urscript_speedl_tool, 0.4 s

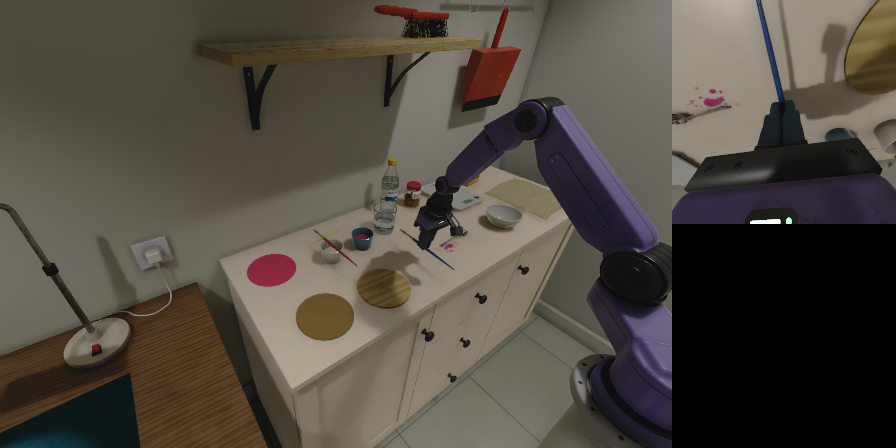R 266 577 759, -9 98 15, -85 0 -53, 7. Camera 646, 0 55 83, 100 0 0

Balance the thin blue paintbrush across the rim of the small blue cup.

speedl(in_tool([-0.162, 0.098, -0.094, 0.00, 0.00, 0.00]), a=5)
rq_move(238)
